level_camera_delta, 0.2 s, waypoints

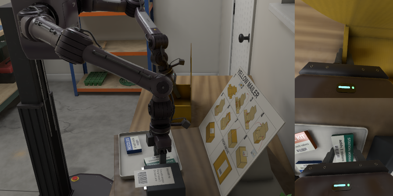R 6 699 915, -5 100 -1, 24 0 -97, 58. L 116 698 1441, 42 91 -4, -13 1 -99, 10. Base. Camera 728, -2 44 90, 100 5 0

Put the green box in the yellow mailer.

R500501501501500499496 L501502501500499498499 B500500500
